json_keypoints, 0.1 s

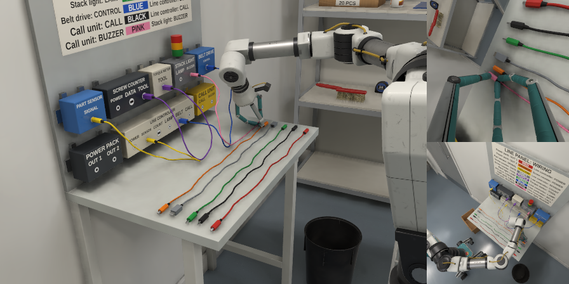R 661 -487 11, 1 -56 -83, -1 83 -56, 13, tips 0 -25 200, 8 1 197, -6 2 197. Base. Camera -56 759 584, 54 -73 -41, -81 -58 -4
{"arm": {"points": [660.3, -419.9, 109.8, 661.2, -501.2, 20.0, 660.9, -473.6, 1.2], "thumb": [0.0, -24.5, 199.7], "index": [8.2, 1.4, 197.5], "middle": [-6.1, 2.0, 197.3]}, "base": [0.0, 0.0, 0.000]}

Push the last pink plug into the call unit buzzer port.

{"arm": {"points": [660.4, -419.6, 119.7, 661.1, -495.0, 25.8, 660.8, -478.5, 14.6], "index": [-2.5, 1.8, 194.2], "middle": [3.4, 3.7, 194.9]}, "base": [0.1, 0.0, 0.000]}
